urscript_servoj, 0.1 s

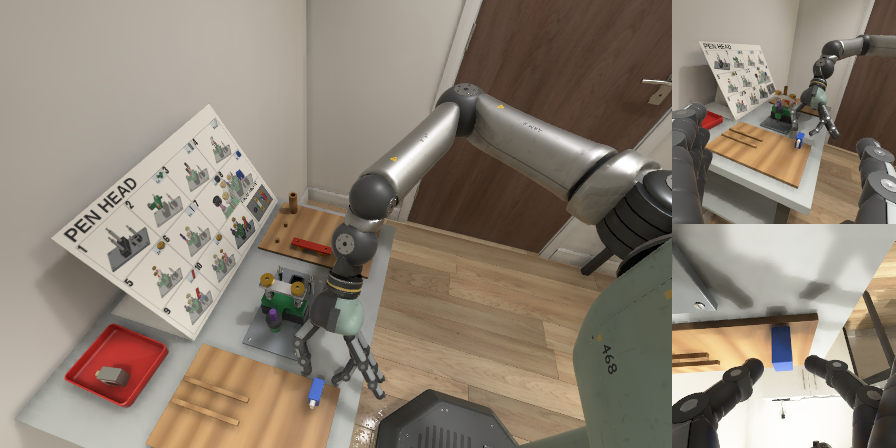R joints 88 45 -99 116 -42 9 -19, 469 -6 60, 0 66 -75, -100 0 0, 36, tips 0 -27 145, 23 100 132, 0 26 146, -23 100 131. L joints -21 59 37 112 -58 50 143, 445 313 225, 34 -94 -7, -94 -35 6, 126, tips 0 76 145, 23 -74 147, 0 -74 147, -23 -74 147. Torso joints 640. Base. Camera 435 167 642, 14 -65 -74, -96 -27 7
servoj([1.5428, 0.7930, -1.7324, 2.0242, -0.7330, 0.1493, -0.3281]) # right
rq_move(183) # right
set_thumb([0.000, -0.027, 0.145]) # right
set_index([0.023, 0.100, 0.132]) # right
set_middle([0.000, 0.026, 0.146]) # right
set_ring([-0.023, 0.100, 0.131]) # right
servoj([-0.3646, 1.0359, 0.6386, 1.9599, -1.0205, 0.8717, 2.4899]) # left
rq_move(0) # left
set_thumb([0.000, 0.076, 0.145]) # left
set_index([0.023, -0.074, 0.147]) # left
set_middle([0.000, -0.074, 0.147]) # left
set_ring([-0.023, -0.074, 0.147]) # left
set_torso([0.640])
set_base([0.000, 0.000, 0.0000])

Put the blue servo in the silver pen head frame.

servoj([1.5264, 0.7742, -1.7364, 2.0105, -0.7233, 0.1338, -0.3332]) # right
rq_move(198) # right
set_thumb([0.000, -0.022, 0.145]) # right
set_index([0.023, 0.102, 0.129]) # right
set_middle([0.000, 0.022, 0.146]) # right
set_ring([-0.023, 0.103, 0.129]) # right
servoj([-0.3650, 1.0356, 0.6394, 1.9604, -1.0208, 0.8719, 2.4897]) # left
set_base([0.000, 0.000, 0.0001])
